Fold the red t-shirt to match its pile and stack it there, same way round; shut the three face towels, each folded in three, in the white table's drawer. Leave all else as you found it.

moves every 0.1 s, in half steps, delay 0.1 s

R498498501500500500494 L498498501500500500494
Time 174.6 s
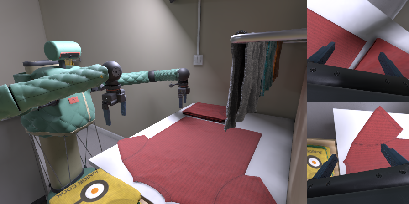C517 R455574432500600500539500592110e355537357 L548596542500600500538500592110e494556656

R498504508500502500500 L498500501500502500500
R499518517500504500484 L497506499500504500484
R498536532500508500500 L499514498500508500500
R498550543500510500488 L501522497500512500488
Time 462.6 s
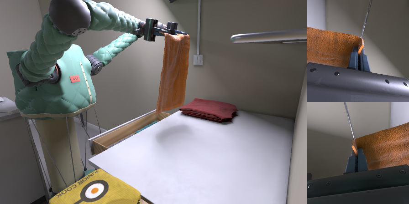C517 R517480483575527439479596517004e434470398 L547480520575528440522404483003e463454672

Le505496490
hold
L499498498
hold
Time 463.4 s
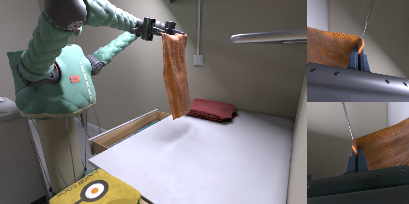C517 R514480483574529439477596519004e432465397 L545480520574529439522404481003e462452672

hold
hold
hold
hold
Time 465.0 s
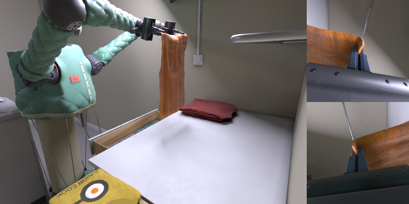C517 R514480482574529439477596519004e431466397 L545480520574529439522404481003e462452672

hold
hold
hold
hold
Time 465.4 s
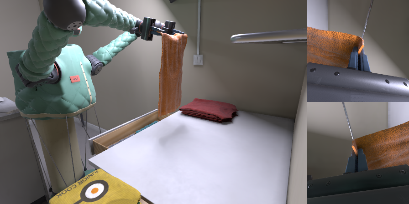C517 R514480482574529439477596519004e431466397 L545480520574529439522404481003e462452672

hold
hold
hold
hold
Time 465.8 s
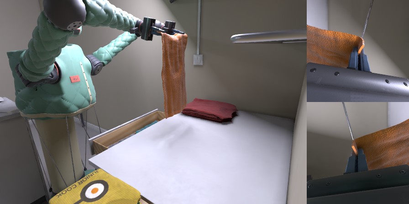C517 R514480482574529439477596519004e431466397 L545480520574529439522404481003e462452672

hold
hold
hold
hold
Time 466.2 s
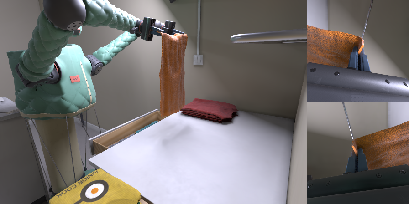C517 R514480482574529439477596519004e431466397 L545480520574529439522404481003e462452672

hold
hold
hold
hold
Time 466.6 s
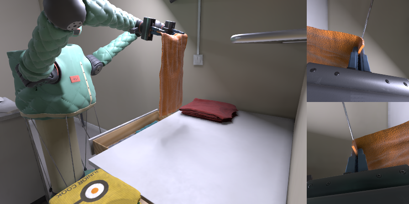C517 R514480482574529439477596519004e431466397 L545480520574529439522404481003e462452672

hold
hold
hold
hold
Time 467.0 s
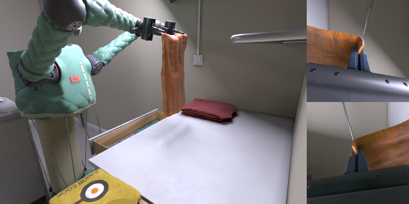C517 R514480482574529439477596519004e431466397 L545480520574529439522404481003e462452672

R496498498 L497498495
R502498485501500502500e490490495 L504498484501500502500
R508500467502500503500e471472487 L511498468503500505500
R516500446506500506500e455462480 L520500448506500506500
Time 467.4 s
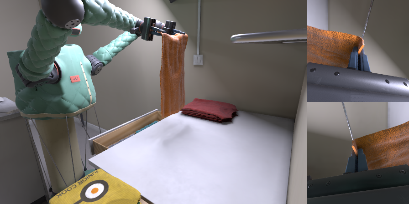C517 R515480480574530439477595519004e430464397 L546480518574530439523405481003e463451670

R521504431509500506500e457482472 L524504436507500508500
R527506425510500508500e469510465 L530508430507500508500
R529512429508500509500e484530465 L532508434507500508500
R532512434508500509500e488532468 L534512437507500508500e546500421
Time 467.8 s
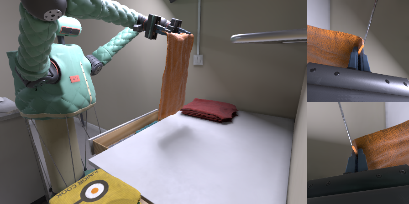C517 R521481467572537441472593524004e420459390 L552481505572537441528407477003e467444657

R532512436507500508500 L535512439508500509500e551512422
R533512435507500508500 L536514441508500509500e545506416
R533514438507500508500 L534512440507500508500e533494412
R534516437507500508500 L535514439507500508500e531494409
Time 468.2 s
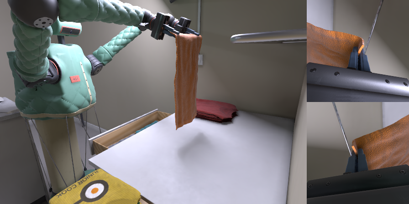C517 R529485453569544443466590528004e417465384 L561485492569545443534411471003e475443642

R538518435508500509500 L539516437508500509500e533498403
R546518433508498509500 L546518433508500509500e537508398
R551520430508498509500e514550485 L551522430508498509500e541518394
R554526430508500509500e519554489 L554526430508498509500e544528394
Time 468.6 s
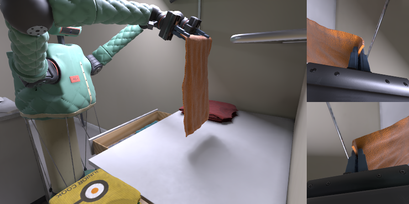C517 R539489439566552446460585533004e415470379 L571489478566552446540415467003e480441625

R552530436508500509500 L552528436508500509500e542538400
R546530444508500509500 L544530445508500509500e541544410
R536530455508500509500 L534532456508500509500e537548419
R523534472507500508500 L523536472507500508500e532546434
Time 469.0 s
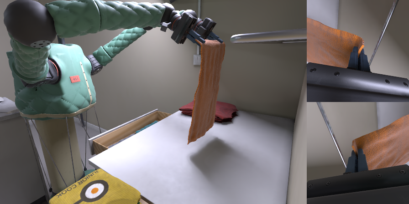C517 R550497426561560449453580538004e417478377 L582496465562560449546420462003e487446607

R511542487508500509500 L512542486508500509500e530546449
R495556503509500511500 L495554503509500511500e526542470
R481564519509500511500 L481566519509500511500e523538488
R470570528509500511500 L471570529510500513500e520534498
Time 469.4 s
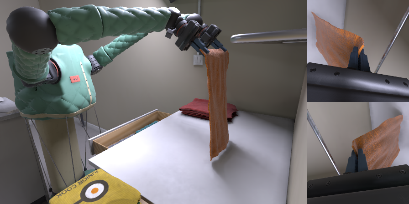C517 R552508423557568453448574543004e418482376 L584507462557568453552426457003e491451599

R466564532512500512500 L466564532510500513500
R461558535512500512500 L461560535513500513500
R457556538511500514500 L456558539513500513500
R453554542511500514500 L450556542511500514500e511520510
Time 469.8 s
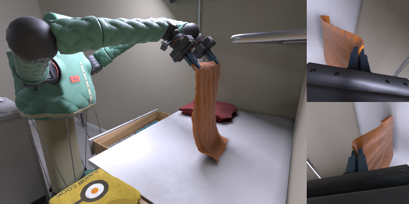C517 R544522429551575458442566548004e417488373 L577521468551576458558435452003e492453603

R450552544511500514500 L450552544511500514500e507516512
R450552544511500514500 L450548544511500514500e509518511
R450552544511500514500 L450552544513500513500
R453552542512500512500e510526501 L453554542512500512500
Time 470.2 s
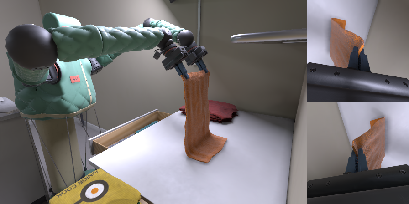C517 R534533438543583465436556553004e417493372 L566533477543583464564444447003e492454608

R454552540510500513500 L454554540510500513500
R454552540510500513500 L454554540510500513500
R453554542510500513500 L453554542510500513500
R453554542510500513500 L453554542510500513500e522546517
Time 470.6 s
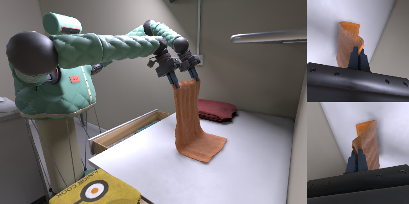C517 R523547447534590472431544557004e417499371 L555546486534589472569455443003e493457615

R454552540509500511500 L454552540510500513500e524552516
R452554541512500512500 L454552540512500512500
R454552540512500512500 L454554540512500512500
R452552541510500513500e512528504 L452552541510500513500
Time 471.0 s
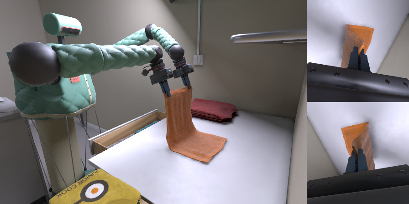C517 R515557454528593478428536559004e418504370 L547557492528593477572464440003e494462619

R454552540510500513500 L452552541510500513500
R452552541510500513500 L452554541510500513500e513526499
R454554540511500514500 L454554540513500513500e514530496
R454554540513500513500 L454554540513500513500e521554508
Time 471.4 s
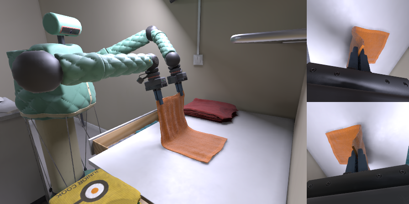C517 R505568462519597484425525562004e418509370 L537568500519597484575475438003e495465622

R456554539513500513500 L453552538511500514500e524566513
R454554540515500517500 L452556541513500518500
R454552540516500518500 L456552539516500518500
R460544531515500517500 L463544532515500517500
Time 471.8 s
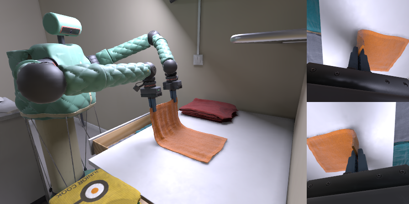C517 R496580470508599494423510563004e419517370 L528580508508599493577489437003e498474626

R471530522511500514500 L471530522513500513500
R486514511 L484514512
L493502504502500503500
hold
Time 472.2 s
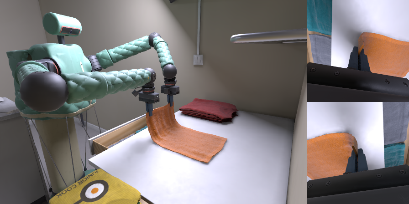C517 R491587473500600500423500564004e420523370 L523586512500600500577500436003e500477625

hold
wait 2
L501498502
R503498501 L504500502
R504498502
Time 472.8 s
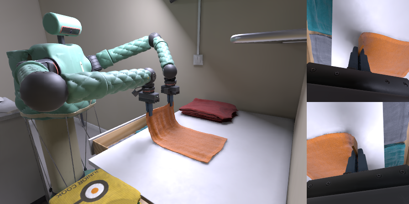C517 R491586473500600500423500564004e420523370 L523586512500600500577500436003e500478625

Le504504484
L498498501
hold
hold
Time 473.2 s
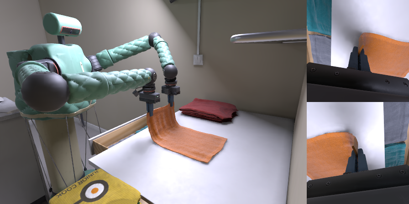C517 R492587474500600500423500564004e420523370 L524587512500600500577500436003e499477625

R501502497504500502500 L501502497504500502500
R505508490507500508500 L506508491507500508500
R511516479510500513500 L512516481512500512500
R517522471515500517500 L519522474514500515500
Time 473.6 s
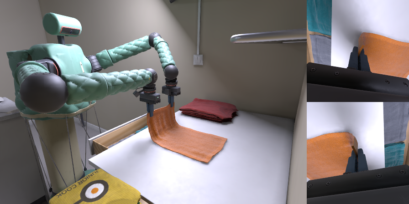C517 R493587473498600502423497564004e419524370 L525588512497600502577503436003e500478622

R521524466519500519500 L524522469516500518500
R526518466517500520500e501524502 L527518467517500520500
R527516467517500520500e511524510 L529516466520500521500
R530514468517500520500e511528510 L530516468520500521500
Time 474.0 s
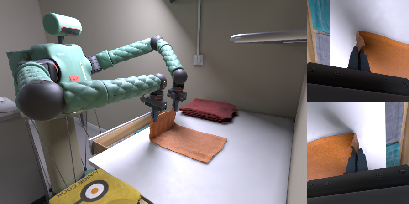C517 R498593466484598513424479562004e418529369 L530592505484598512576520438003e505484609

R528518469516500518500e515532514 L528516469516500518500
R526520470515500517500e520532518 L527520472514500515500
R526524473514500515500e521534520 L527526475514500515500
R525528476511500514500e526534524 L527528475513500513500
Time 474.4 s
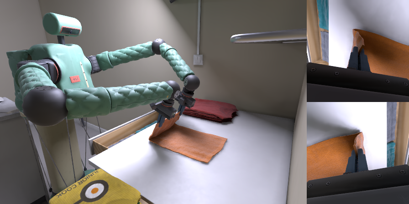C517 R504597459471592525429462559004e419534370 L537597498471592524571538441003e508493593

R525534476511500514500e527536526 L526532477513500513500
R526532477511500514500e528534527 L527532479513500513500
R524534478512500516500e530536531 L525536480514500515500
R524536481511500514500e535536535 L524536481513500513500
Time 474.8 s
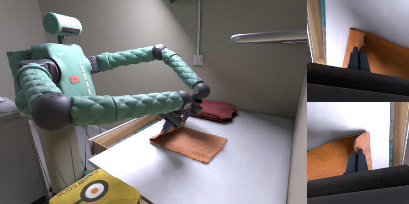C517 R510604453461586533434449555004e422540373 L543604493461586532567551445003e508503578

R523536479510500513500 L522538482512500512500
R524538481512500512500 L524538481510500513500
R520532483508500509500 L521532485509500511500
R517526485503500505500 L516524488
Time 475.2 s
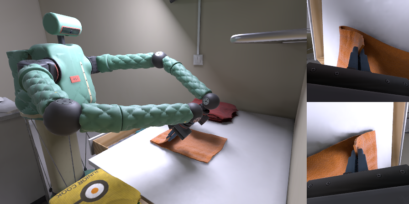C517 R515612449452578540439438550004e426546378 L548612488452579539561562450003e507516563

R510512494 L509512495
R502500499500500500500
hold
hold
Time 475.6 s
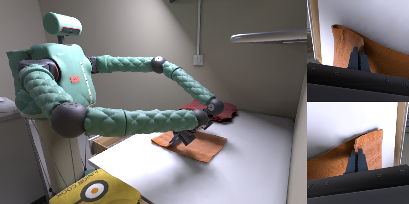C517 R518616447450576541441435549004e428549381 L551616486450577541559564452003e506522557

R500498500500500500505 L499498503500500500510
L502500503500500500505
R501496502500500500517 L502498503500500500517
R501496502 L502496503
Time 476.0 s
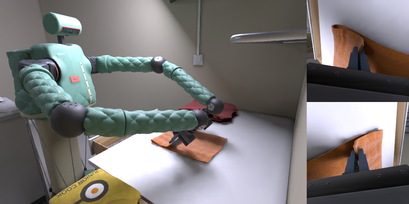C517 R518616447450576541441435548008e428549381 L551616486450577541559564451009e506523557

R502494499499500498510 L503494501500500500525
R508486493496500498500 L507486496498500497500e489520462
R518474487494500494508 L514476489494500494533e489512462
R530454477492500491500e526472517 L529452478492500491500e488504456
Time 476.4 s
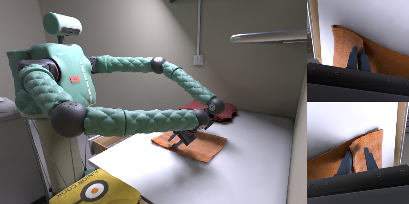C517 R519615446451577541441436549031e428548381 L552616485451577540560564451006e505522556

R539440467488500488500 L539442467490500487517e483504449
R544450461484500482500 L544450461484502482500
R546474460478500476504 L546474460478502476500
R548488459476500472500 L550490463477500474500
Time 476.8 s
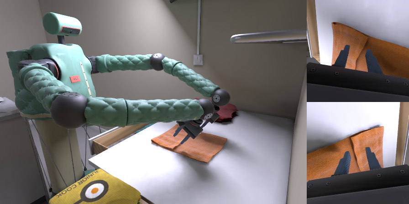C517 R527606439458584534435446554039e430540381 L560606479458584534565554446041e504516552

R554490458476500472500 L552492459476500472500e488516468
R553492456476500472500 L551494457475500471500e491516466
R555496455475500471500 L553494456475500471503e489520467
R554506454476500472500 L555506455476500472500
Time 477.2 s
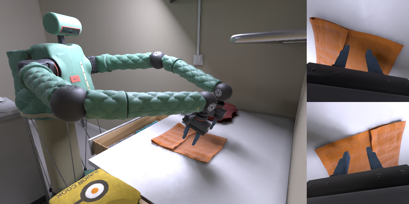C517 R539604430476595520427469561043e431534380 L572605470476595519573531439041e504513552

R555518452477500474500 L554518454479500473500
R546540460479500477500e521514523 L544542461481500476500
R536556474483500480500e521522523 L535554472483500480500
R518554487490500487500 L516554488488500488500
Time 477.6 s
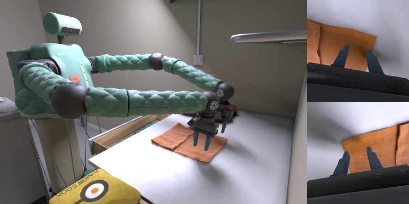C517 R550609420494600505423493564043e432533381 L583609460494600505577508436044e503517549

R503542498 L503540498
R498520501 L496522505
hold
hold
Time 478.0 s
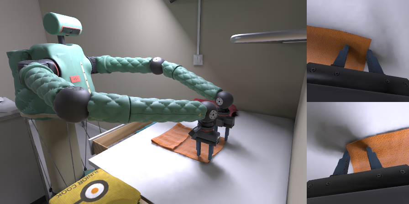C517 R553618418500600500423500564043e433536382 L586618458499600500577501436044e503523549

hold
hold
hold
R498496504
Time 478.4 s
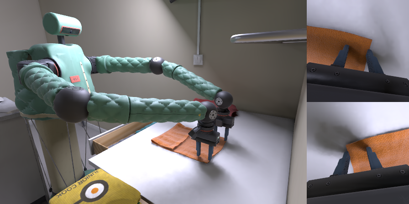C517 R553618418500600500423500564043e433536382 L585618458499600500577501436044e503523549

R499496505
hold
hold
hold
R497502502 L498502504
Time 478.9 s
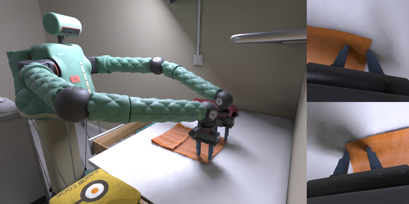C517 R553618419500600500423500564043e433536382 L585618458499600500577501436044e503523549

R497508502 L498508504
R498512501 L497512502
R499510503 L497510502
R499506503 L498506504499500498497
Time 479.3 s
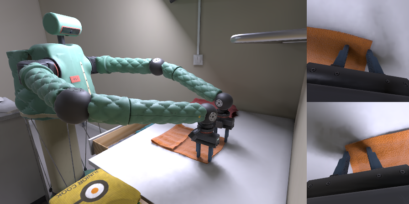C517 R553621419500600501423500564043e433537383 L585620458499600500577501436044e503525548

hold
hold
hold
hold
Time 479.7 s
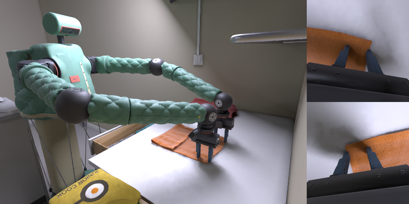C517 R553621419500600500423500564043e433538383 L586620458500600500577500436042e503525548

hold
R496504505500500500496 L494504506500500500497
R494504506500500500492 L492504507500500500493e488524472
R492504507 L492504507
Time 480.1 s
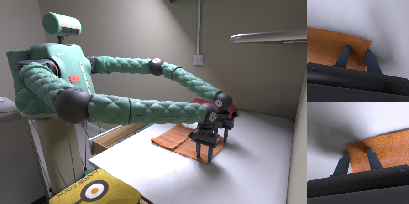C517 R552621419500600501423500564037e433538383 L585621458500600500577500436035e503525548

R492504507500500500494 L492504507500500500494
R492504507 L491504508
R492504507498500501496 L492504510500500500496
R492504507 L492504510
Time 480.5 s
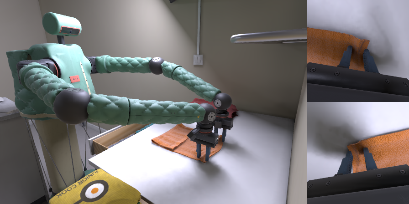C517 R551621420500600500423500564025e432538382 L584620459500600500577500436025e503523549

R492504507500500500494 L491504508500500500495
R492504507 L491504508
R492504507500500500495 L491504508500500500494
R491504508 L491504508
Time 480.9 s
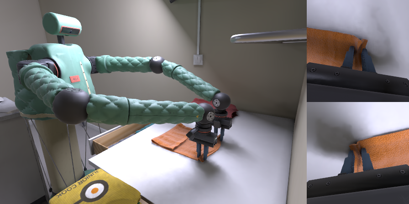C517 R551621420500600500423500564014e432538382 L583620460500600500577500436014e504522551

R492504510500500500493 L492504507500500500493
R492504510500500500493 L492504510500500500493
R492504507 L492504510
R492504507 L492504510
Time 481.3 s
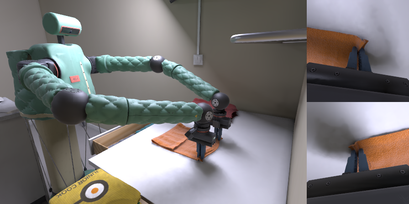C517 R549621421500600500423500564006e431538381 L582620461500600500577500436006e504521552

hold
hold
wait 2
R492494507497500499500 L492494507499500498500
R490482511495500496500e505494504 L490484511497500495500
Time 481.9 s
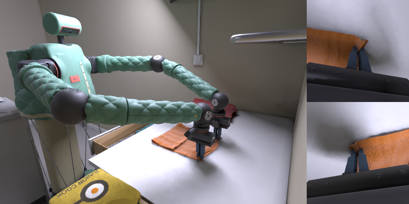C517 R549621421501600500423500564006e431538381 L582620461500600500577500436006e505520554

R484468517493500492490e498486497 L484470517492500491500
R479454520491500489500e496482493 L479454520490500487490
R474450523490500487500e492482491 L474448523490500487500
R472450524490500487500 L472450524490500487500e509474546
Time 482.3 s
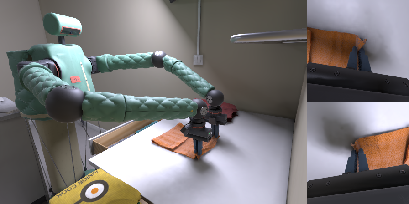C517 R546616424505600495423507564005e428533378 L580616463506600495577492437006e507511563

R471458522488500488500 L471458525488500488500e511492557
R473460525488500488500 L473462525488500488500
R473468528490500487500 L473468528488500488500
R470466528489500486500 L470466528487500487500
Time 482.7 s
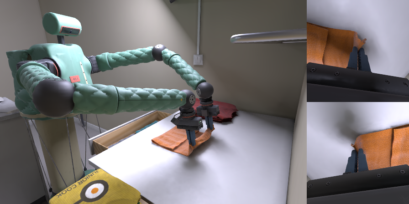C517 R540606429516598487425521562005e423527373 L573606468517598487575479438005e508499581

R464468529486500485500 L464470529487500487500
R463472532486500485500 L461470533489500486500e501486551
R463476532487500487500 L462474534489500486500e503504559
R464480533487500487500 L462480534486500485500e503510559
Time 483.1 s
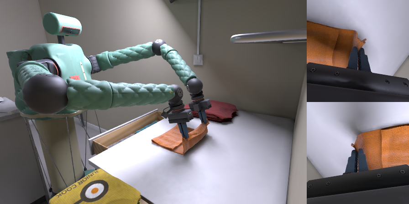C517 R534601434525595479427533560005e420524371 L567601473525595480573468440004e507492591

R465488535486500485500 L463490532486500485500e504520556
R462496534486500485500 L463496532486500485500e504532561
R463504532486500485500 L463504532486500485500e503532552
R463510532486500485500 L462510534485500483500
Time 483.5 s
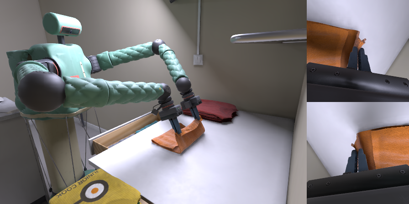C517 R525599441536588470432547556005e419523369 L558599481537588470568453444004e507494609

R461514533485500483500 L461516533485500483500
R463518532485500483500e517516513 L463520532486500485500
R466522530486500485500 L465524528487502487500
R470524528487500487500 L470526528489500486500
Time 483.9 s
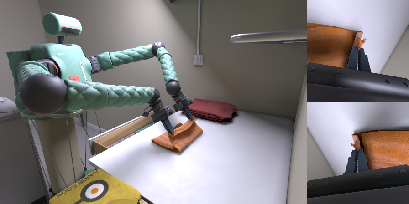C517 R518602447545581463438559552005e420524370 L551602486545581463563441449004e506498618

R469528526489500486500 L471528525488500484500e504560533
R471532525489500486500 L470532523487500487500e502564534
R471532525489500486500 L469532526487500487500e498568539
R471532525487500487500 L471530525489500486500
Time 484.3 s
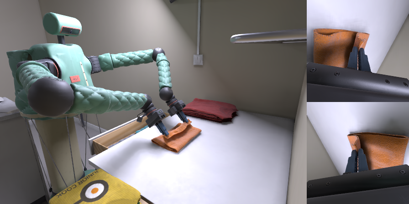C517 R512608452553573456444569546005e423528373 L545608491553573457556431454004e506509627

R475522520488500488500 L473522521490500487500
R482512516492500491500 L482512516492500491500
R489504509 L488506507
L495500503
